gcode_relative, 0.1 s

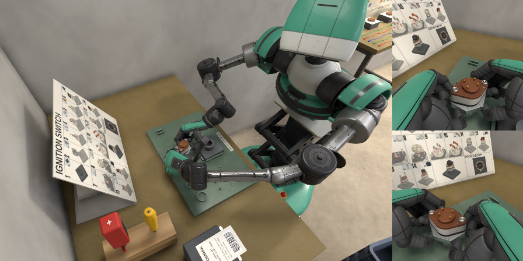R 620 -48 32, 47 37 -80, 65 -76 4, 1, tips 17 35 105, 18 58 108, 6 44 74, -10 40 66, -21 39 59. L 643 -31 31, -46 -45 -77, -66 75 -5, 1, tips 18 -36 105, 18 -59 108, 6 -44 74, -10 -40 66, -21 -39 59. Base. Camera 853 441 745, -33 -58 -74, -87 49 0

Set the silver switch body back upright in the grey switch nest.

T1 G91 G1 X-0.2 Y0.1 Z-1.3 A0.0 B0.0 C0.0 S0.0
T2 G91 G1 X0.1 Y-0.5 Z-0.7 A0.0 B0.0 C0.0 S0.1
